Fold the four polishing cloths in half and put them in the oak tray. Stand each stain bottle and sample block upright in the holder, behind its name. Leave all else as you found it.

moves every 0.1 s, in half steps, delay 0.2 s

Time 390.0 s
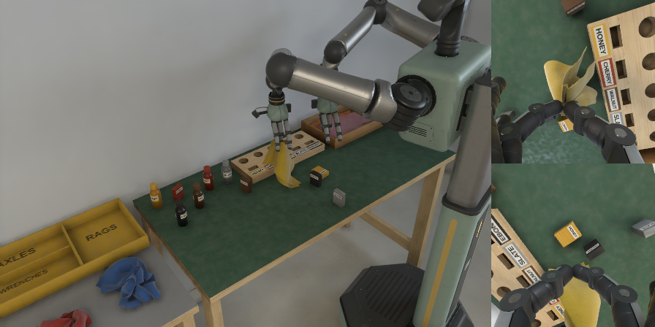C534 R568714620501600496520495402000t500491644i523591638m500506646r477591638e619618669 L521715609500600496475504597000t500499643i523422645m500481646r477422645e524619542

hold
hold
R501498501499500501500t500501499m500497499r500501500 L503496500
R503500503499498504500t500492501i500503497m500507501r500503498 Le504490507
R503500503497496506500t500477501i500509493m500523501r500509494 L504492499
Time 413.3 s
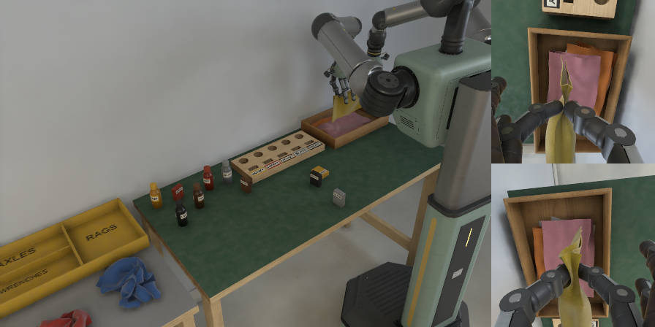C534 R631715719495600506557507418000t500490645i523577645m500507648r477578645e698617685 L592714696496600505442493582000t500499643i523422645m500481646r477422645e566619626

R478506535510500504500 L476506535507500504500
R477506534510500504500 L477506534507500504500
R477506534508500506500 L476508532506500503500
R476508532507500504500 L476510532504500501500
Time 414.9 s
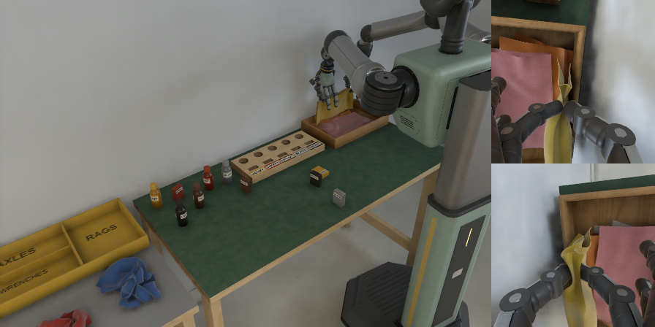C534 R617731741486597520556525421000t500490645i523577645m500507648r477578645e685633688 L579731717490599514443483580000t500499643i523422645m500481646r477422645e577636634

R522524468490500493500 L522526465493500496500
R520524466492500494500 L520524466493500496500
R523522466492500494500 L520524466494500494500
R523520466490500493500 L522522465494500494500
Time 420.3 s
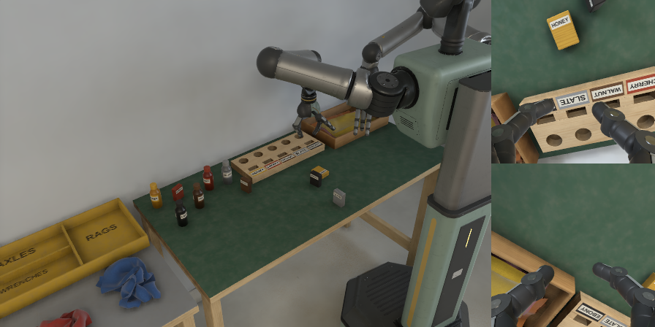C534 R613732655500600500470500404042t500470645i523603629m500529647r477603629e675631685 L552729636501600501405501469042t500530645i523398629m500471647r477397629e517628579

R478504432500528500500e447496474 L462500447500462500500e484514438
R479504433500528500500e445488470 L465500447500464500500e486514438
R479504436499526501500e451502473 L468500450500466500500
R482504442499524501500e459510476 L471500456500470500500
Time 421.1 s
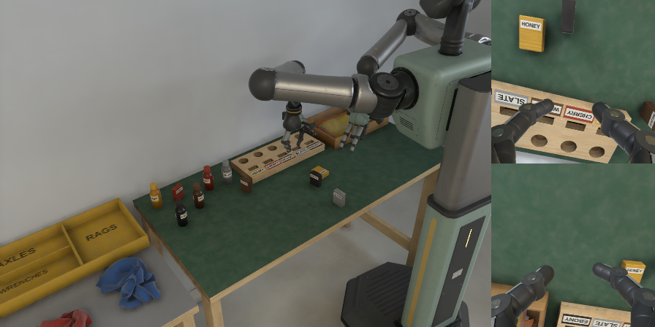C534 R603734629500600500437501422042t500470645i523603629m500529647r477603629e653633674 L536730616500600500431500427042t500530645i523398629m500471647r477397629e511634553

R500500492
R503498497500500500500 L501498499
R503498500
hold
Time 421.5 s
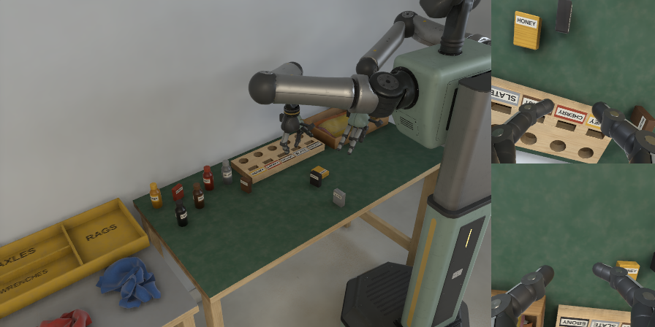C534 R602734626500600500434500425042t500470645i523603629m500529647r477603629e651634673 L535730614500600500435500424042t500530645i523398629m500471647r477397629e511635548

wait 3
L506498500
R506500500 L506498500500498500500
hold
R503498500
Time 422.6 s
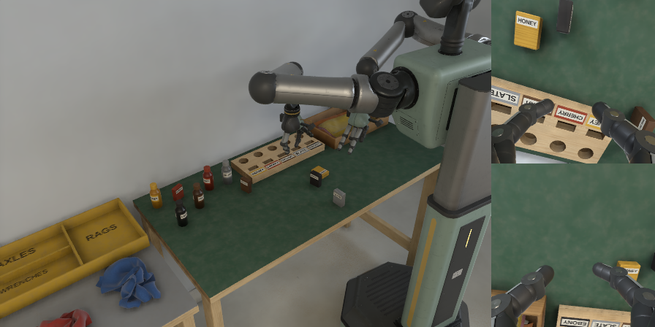C534 R602734626500600500434500425042t500470645i523603629m500529647r477603629e651634673 L535730614500600500436500423042t500530645i523398629m500471647r477397629e511635549

B497532493
B496542491
L496500496 B496549491
B496555490
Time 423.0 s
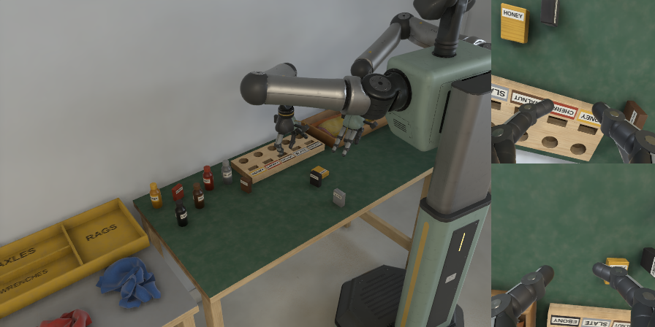C534 R595734622500600500433500426042t500470645i523603629m500529647r477603629e645634668 L527730610500600500435500424042t500530645i523398629m500471647r477397629e503635546

B496557489
B495556488
B495552489
B496546491
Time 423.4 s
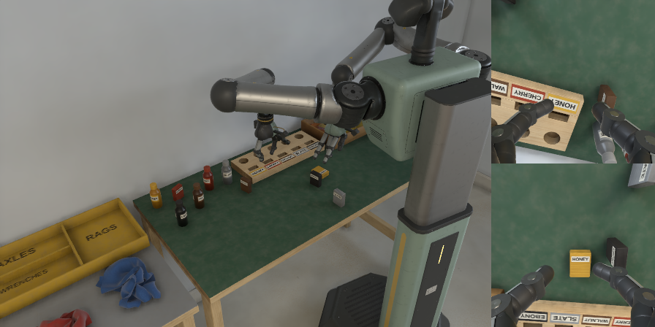C534 R575734611500600500431500428042t500470645i523603629m500529647r477603629e628634657 L507730602501600500432500426042t500530645i523398629m500471647r477397629e483635539

B497540492
B498529494
B498518496
B499507499
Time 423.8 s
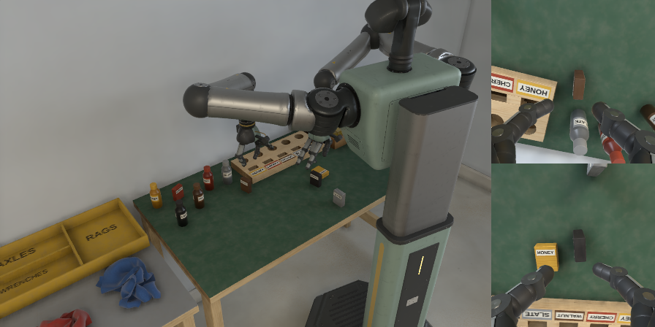C534 R560734603500600500429500430042t500470645i523603629m500529647r477603629e614634647 L492730595501600500430501428042t500530645i523398629m500471647r477397629e465635533

hold
hold
hold
hold
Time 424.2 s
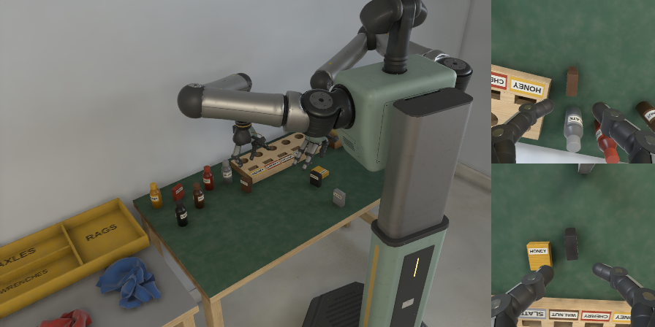C534 R559734602500600500428500430042t500470645i523603629m500529647r477603629e611634645 L490729595500600500430500429042t500530645i523398629m500471647r477397629e461635532

hold
hold
hold
hold
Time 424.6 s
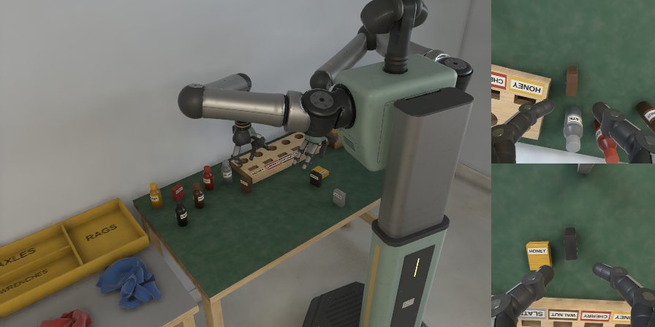C534 R558734602500600500428500430042t500470645i523603629m500529647r477603629e610634644 L490730594501600500430501429042t500530645i523398629m500471647r477397629e461635532

R504506499 L503506500
R504514499 L500516500
R504522499 L499530501
R506530500 L499540504500498500500
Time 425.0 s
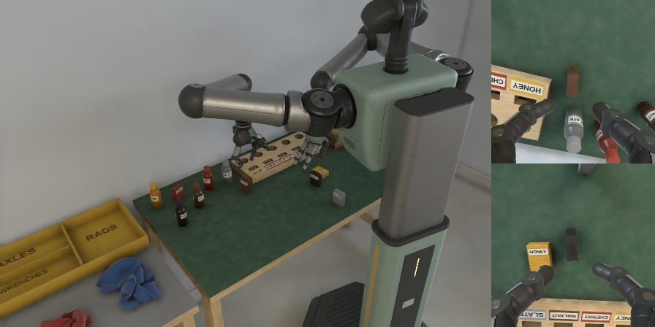C534 R558735602500600500428500430042t500470645i523603629m500529647r477603629e610635644 L490731595500600500430500429042t500530645i523398629m500471647r477397629e461635532

R506538500 L499548504
R506544500 L499554504
R504546499 L499558501501500501500
R504546499501498501500 L500556500
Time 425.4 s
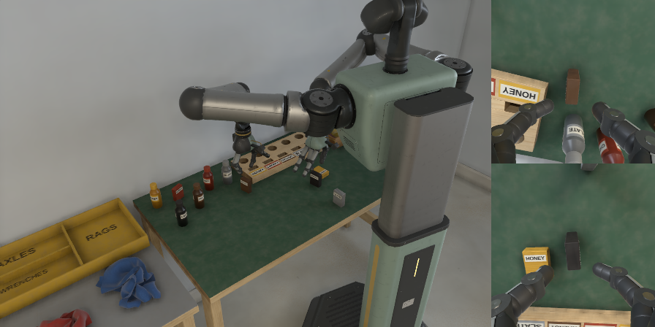C534 R559743602500600500429500430042t500470645i523603629m500529647r477603629e609639644 L489741596500600500431500428042t500530645i523398629m500471647r477397629e461638535

R504538499 L501546499e500526511
R504528499 L501534499e501526510
R501518499500500500500 L504522499
R503510497 L501512499
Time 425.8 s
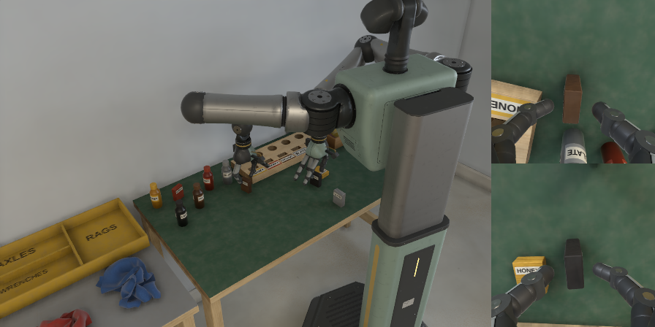C534 R559752602500600500429500430042t500470645i523603629m500529647r477603629e608646644 L489752596500600500431500428042t500530645i523398629m500471647r477397629e461644538

R503502500
hold
L504498499
R501498499
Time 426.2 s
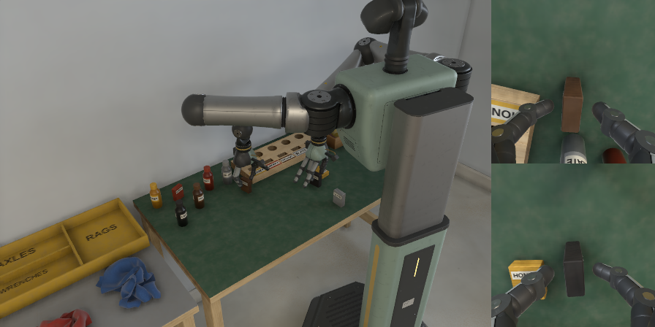C534 R559754602500600500429500429042t500470645i523603629m500529647r477603629e608648644 L488755596500600500431500428042t500530645i523398629m500471647r477397629e461646539

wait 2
Rt500504500m500496500 Lt500496500m500503500
Rt500508500m500493500 Lt500493500m500507500
Rt500511500m500490500 Lt500490500m500510500
Rt500512500m500489500 Lt500488500m500511500
Rt500503499m500497499 Lt500497499m500504499
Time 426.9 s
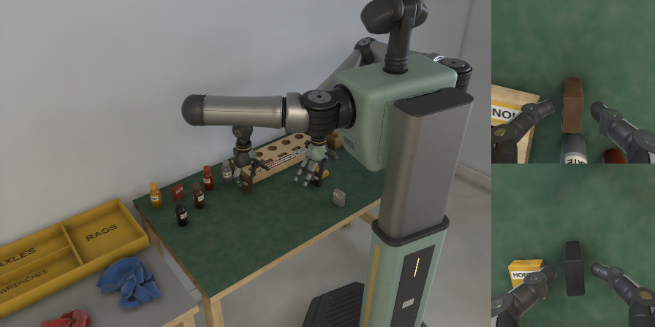C534 R559754602500600500429500430034t500474645i523603629m500525647r477603629e608648644 L489755596500600500431500428034t500526645i523398629m500475647r477397629e461646539

Rt500507498i500498502m500490497r500498502 Lt500493498i500502502m500510497r500502502
Rt500503500i500499500m500498500r500499500 Lt500498500i500500499m500502500r500500499
Rt500501500m500499500 Lt500499500m500501500
Rt500505498i500499501m500493497r500499501 Lt500495498i500501500m500507497r500501501
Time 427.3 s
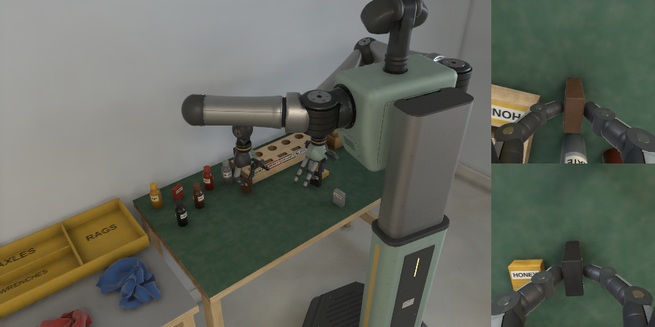C534 R559754602500600500429500429018t500482644i523602630m500516646r477602630e608648644 L489755596500600500431500428017t500519644i523398630m500484646r477398630e461646539

Rt500510496i500497502m500484494r500498502 Lt500490496i500503502m500516494r500503502
Rt500511495i500495504m500482492r500495504 Lt500489496i500505504m500517493r500505504
Rt500512496i500493505m500483493r500493505 Lt500489496i500505503m500517493r500507505
Ri500493505r500493505 Lt500488496i500503502r500506505
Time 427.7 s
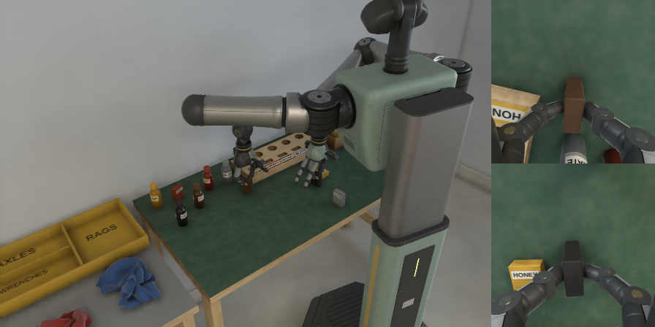C534 R559754602500600500429500429015t500483644i523598633m500516645r477598633e608648644 L489755596500600500431500428015t500518644i523405636m500485645r477402633e461646539

Ri500493505r500494504 Li500502501r500507505
Ri500493504m500483493r500494504 Lr500507504
Ri500494504r500494504 Lt500489496i500498499r500504502
Lr500504502
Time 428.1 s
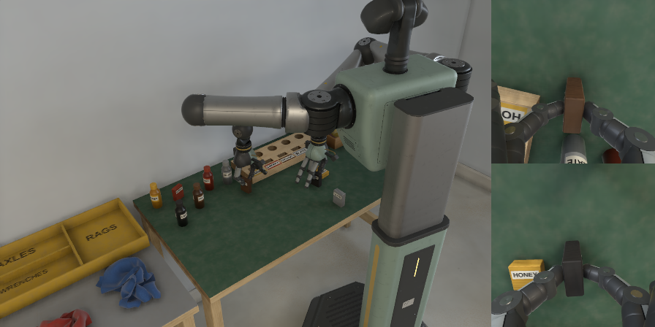C534 R559754602500600500429500430015t500483644i523590639m500516645r477590639e608648644 L489755596500600500431500428015t500517644i523414642m500485645r477410639e461646539

R503494500i500495502 L501492499r500506503
R503486500i500498501 L501484499
R501476499 L503472500
R501466499i500497501e501472501 L503460500r500504502
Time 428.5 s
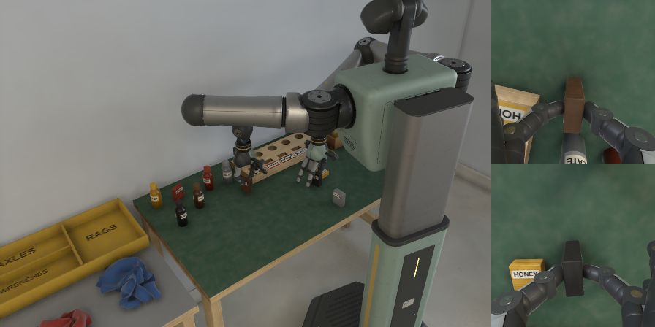C534 R559754602500600500429500430015t500483644i523583643m500516645r477585642e608648644 L489754596500600500431500428015t500517644i523412641m500485645r477417643e461646538

R503462503500496500500i500497501 L506456506499506501500
R501462513500490500500 L513462513499516501500
R503468525500484500500i500497501 L520472523500524500500
R504476538500478500500 L525478531500528500500
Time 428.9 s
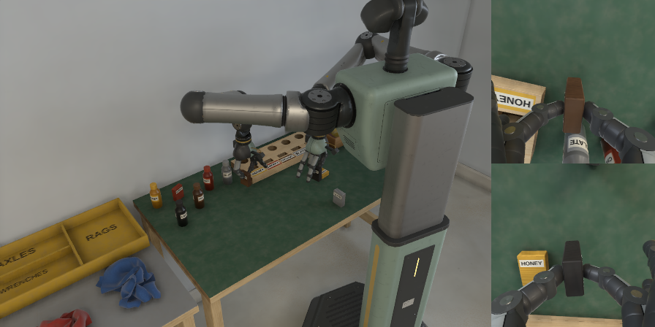C534 R559746603500600500431500428015t500483644i523580644m500516645r477585642e609642644 L489746597500600500428500430015t500517644i523411640m500485645r477421645e461643537

R504484544500472500500 L528482534500532500500
R502486545501472501500 L528486534499534501500
R504486547501472501500 L527486533500536500500
R504486547500470500500 L529486533500536500500
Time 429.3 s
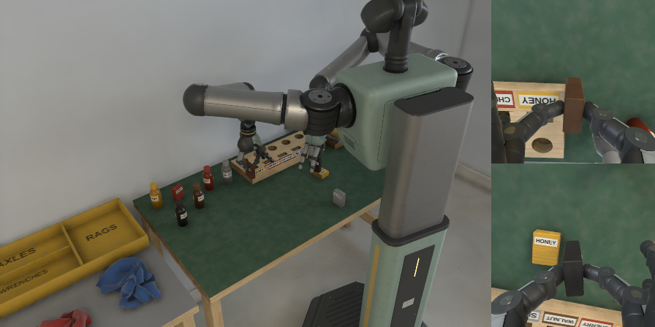C534 R559742611500600500444500417015t500483644i523578645m500516645r477585642e613637646 L494742604500600500415500448015t500517644i523411640m500485645r477421645e462640544

R502488542500472500500 L528488531500534500500
R502490542501472501500 L527490533500534500500e518486547
R504492544501472501500 L525492531500534500500
R505496545500472500500 L527494530500534500500
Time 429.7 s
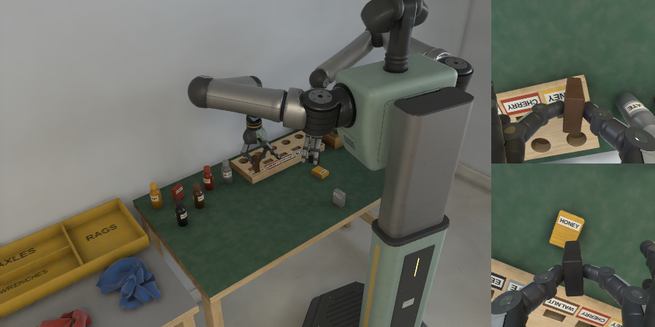C534 R559739621500600500464500407015t500483644i523578645m500516645r477585642e618633648 L500740611500600500404500473015t500517644i523411640m500485645r477421645e464638553

R504498544500472500500 L527498530500534500500
R504498544503472500500 L527498530500534500500
R504498544503472500500e504488499 L525498531500534500500
R502498542500472500500e503486497 L525498531501534501500
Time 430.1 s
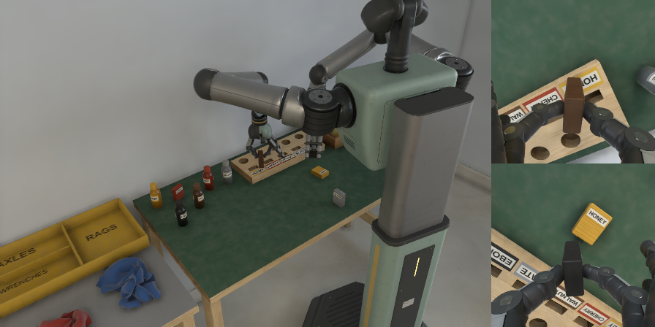C534 R560739631500600500485500401015t500483644i523578645m500516645r477585642e621631650 L505739618500600499400500499015t500517644i523411640m500485645r477421645e468636562

R502498542500470500500 L525496531501534501500
R504498544501470501500 L528496531500534500500e525490540
R505498542501472501500 L527498530500532500500
R504498544501472501500 L525496531500534500500
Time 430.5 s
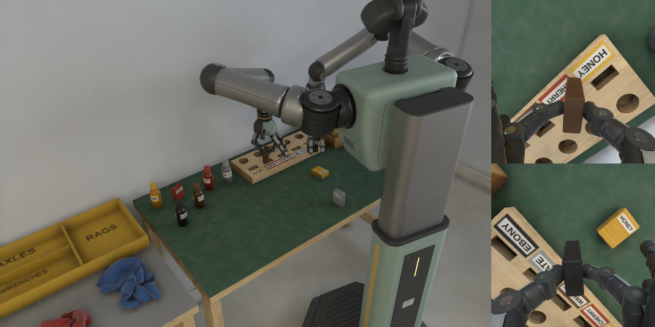C534 R560739641500600500507500400015t500483644i523578645m500516645r477585642e622628649 L510739625500600500403500525015t500517644i523411640m500485645r477421645e472636570

R502498542500472500500 L524498530500534500500
R505498542500472500500 L525498529500534500500
R505498542501472501500 L527498530500534500500
R504498544501472501500 L528498531500534500500
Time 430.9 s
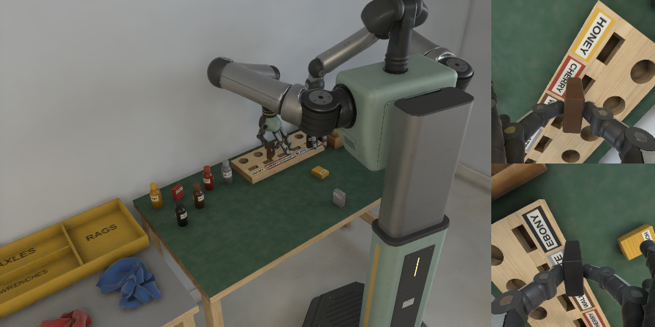C534 R560738651500600500528500404015t500483644i523578645m500516645r477585642e623626649 L516739632500600500413500549015t500517644i523411640m500485645r477421645e478634577

R502498542500472500500 L527498530500534500500
R504498544503472500500e496510501 L525498531501534501500
R504502541503476500500e499518504 L524500530501530501500
R504510535500482500500e496526504 L524508527500524500500
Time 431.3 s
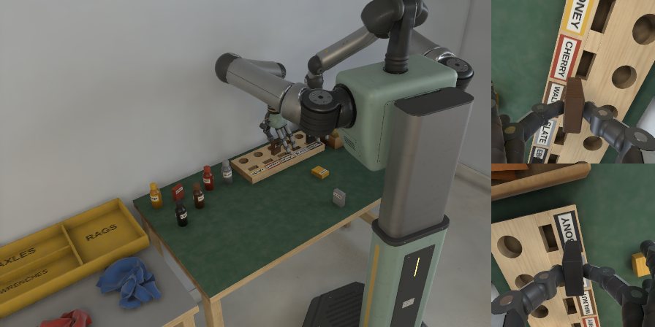C534 R560738660500600500548500412015t500483644i523578645m500516645r477585642e623626649 L521739639500600499428500570015t500517644i523411640m500485645r477421645e483633584

R504518530500488500500e494534506 L522516523500516500500
R503520523e493534504 L517520520
R501518516e494528503 L514518514501502499500
R500512508e492520500 L510512507
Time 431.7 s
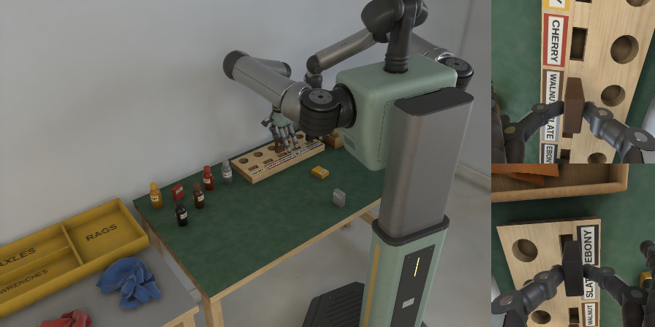C534 R561741668500600500559500419015t500483644i523578645m500516645r477585642e623630650 L526742645499600499440500580015t500517644i523411640m500485645r477421645e489634590

R501504504e493508499 L504504504
hold
hold
hold
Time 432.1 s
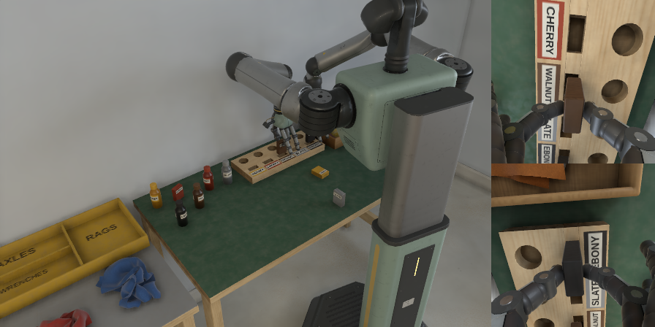C534 R561744670500600500558500419015t500483644i523578645m500516645r477585642e623634651 L527745647500600500440500580015t500517644i523411640m500485645r477421645e492636592

hold
hold
R500498497
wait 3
R500498497 L501500496500502500500
R496500496 L504502493500504500500
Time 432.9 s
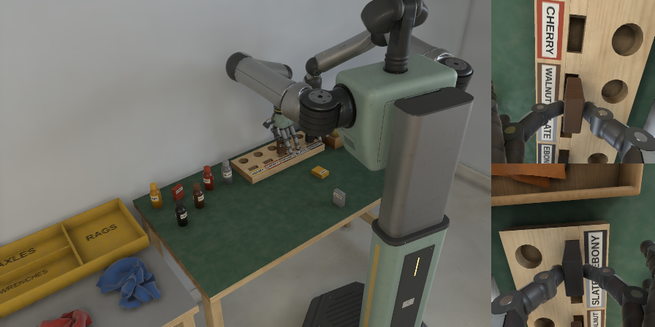C534 R560744670500600500558500419015t500483644i523578645m500516645r477585642e623633651 L527745647500600500440500580015t500517644i523411640m500485645r477421645e492636592

R494504494 L506506494500504500500
R499506496 L504508496
R503506497 L503508497
R503508497 L501508499
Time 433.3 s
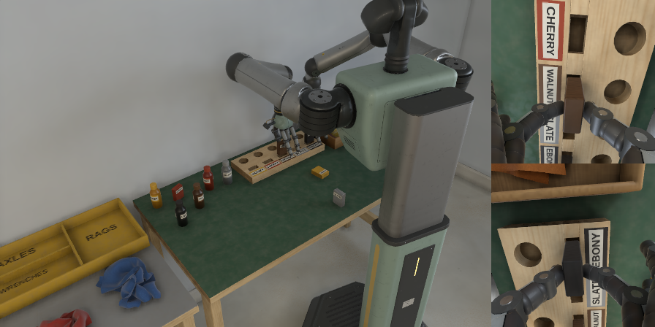C534 R559745670500600500558500419015t500483644i523578645m500516645r477585642e622634650 L528746647500600500442500582015t500517644i523411640m500485645r477421645e491637592

R503510497 L501508499
R501510499 L501508499
R501510499 L501510499
R500496497 L501494499
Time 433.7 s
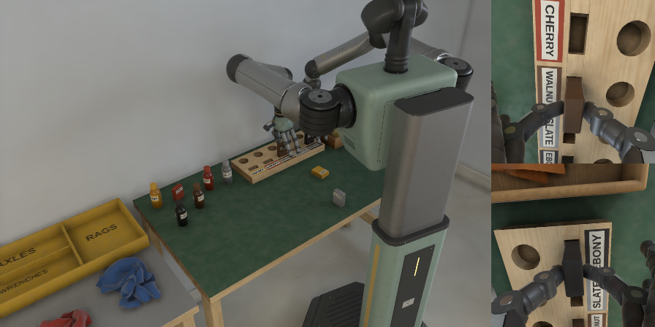C534 R560746670500600500558500419015t500483644i523578645m500516645r477585642e621635650 L528748647500600500442500582015t500517644i523411640m500485645r477421645e492638593

hold
hold
hold
L501498499
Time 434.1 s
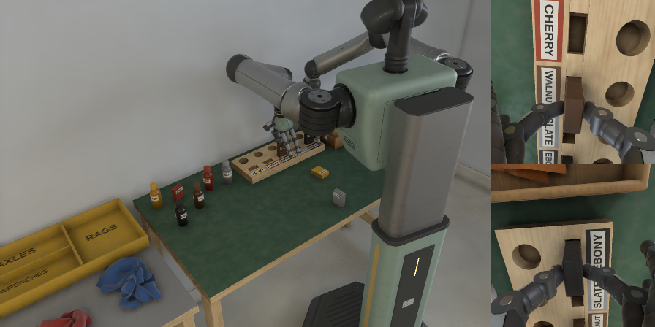C534 R559746670500600500558500419015t500483644i523578645m500516645r477585642e621635650 L528748647500600500442500582015t500517644i523411640m500485645r477421645e492638593

hold
hold
L501498499
R503498500
L501500499
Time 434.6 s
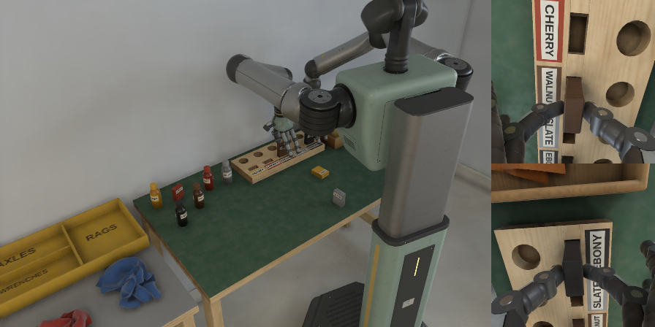C534 R559746670500600500558500419015t500483644i523578645m500516645r477585642e621636650 L528748647500600500442500582015t500517644i523411640m500485645r477421645e492638593

R503502497 L501504499
R503506497 L501506499
R501508499 L501508499
R501508499 L501510499
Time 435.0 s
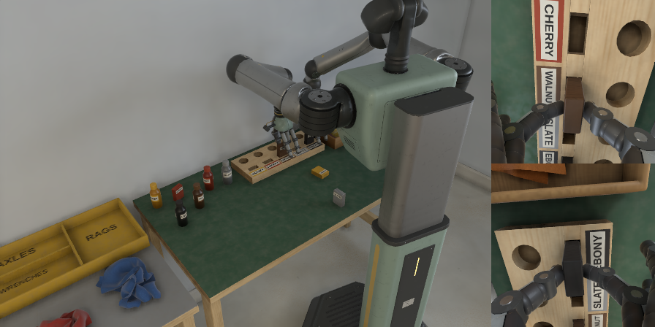C534 R560747670500600500558500419015t500483644i523578645m500516645r477585642e621636650 L528748647500600500442500582015t500517644i523411640m500485645r477421645e492639593

R503510497 L500510497
R503510497 L500510497
R501510499 L501508499
R501510499 L501508499
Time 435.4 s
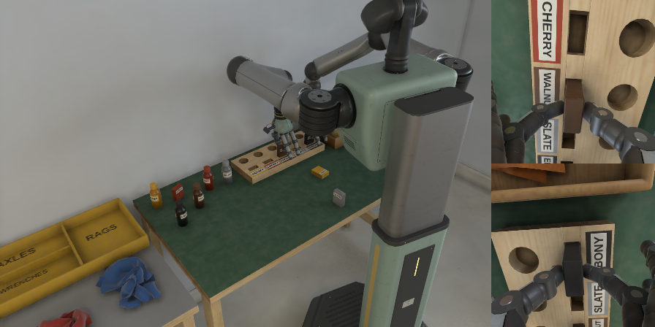C534 R559749670500600500558500419015t500483644i523578645m500516645r477585642e621637650 L527751647500600500442500582015t500517644i523411640m500485645r477421645e492640593

R503508500e497520500 L501506499
R501504499e504526504 L501504499
R503504497500502500500e503520503 L503502497
R504506499e494512497 L503504497
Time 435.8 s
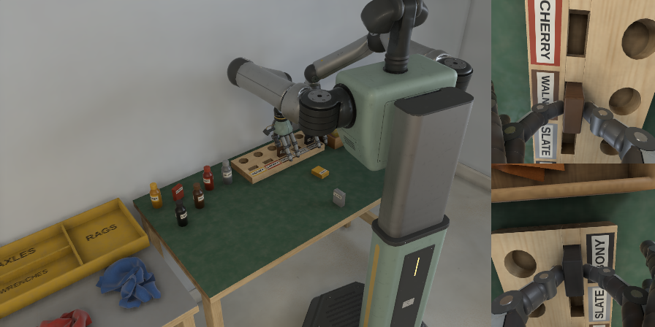C534 R559751670500600500559500419015t500483644i523578645m500516645r477585642e621640650 L527753647500600500442500582015t500517644i523411640m500485645r477421645e492642594

R501498499 L501498499
hold
hold
Rt500512495m500484494
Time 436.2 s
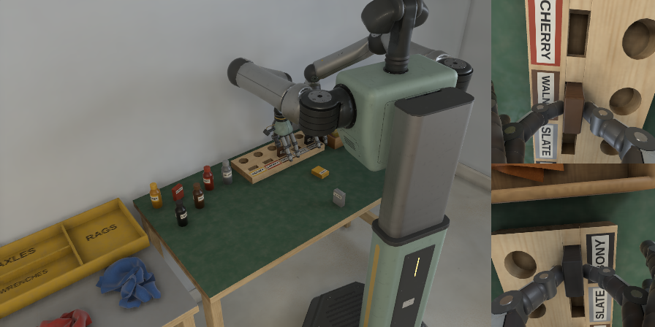C534 R559751670500600500558500418015t500483645i523578645m500515645r477585642e621641651 L527753647500600500442500582015t500517644i523411640m500485645r477421645e492642594

hold
hold
Rt500508497m500489496 Lt500492497m500511496r500501500
Rt500502499m500497499 Lt500498499m500503499r500501500
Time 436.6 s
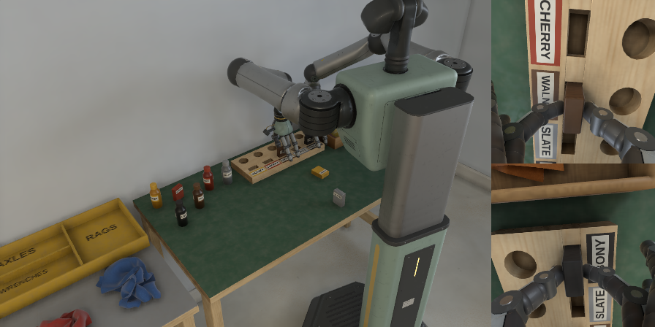C534 R559751670500600500558500418015t500483644i523578645m500516645r477585642e621641651 L527753647500600500442500582015t500517644i523411640m500485645r477421645e492642594

Rt500499500m500501500 Lt500501500m500499500r500499500
Lr500499500
Rt500499500 Lt500501500
Rt500499500m500501500 Lt500501500m500499500
R503498497t500496500m500503500 Lt500504500m500497500
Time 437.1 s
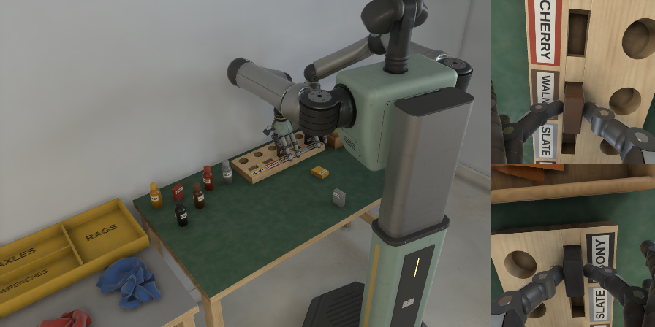C534 R559751670500600500558500418018t500482645i523578645m500518646r477585642e621641651 L527753647500600500442500582018t500519644i523411640m500483646r477421645e492642594

Rt500490500i500510495m500509500r500507495 Lt500509500i500494496m500491500r500490495
Rt500488500i500514492m500511500r500512491 Lt500512500m500488500r500486492
Rt500491500i500514492m500508501r500513490 Lt500513501i500490492m500487501r500487492
Ri500513492r500511492 Lr500490493
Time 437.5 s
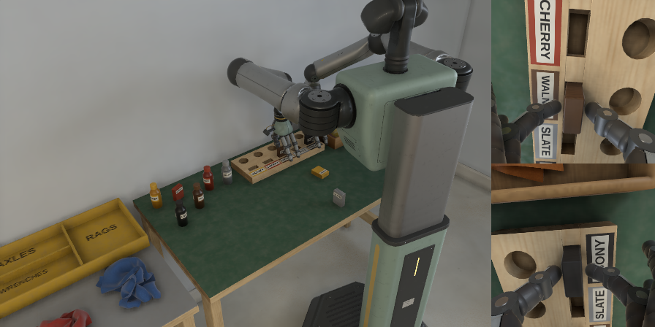C534 R560751670500600500558500418029t500476645i523582643m500523646r477588640e621641651 L527753647500600500442500582028t500524644i523409639m500478646r477416643e492642594

Ri500510493r500507494 Lt500506500i500493494r500490492
Ri500508493r500504497 Li500493494r500491493
Rr500501499
R501496499i500503498r500503497 L501494499i500494495m500499500r500497497
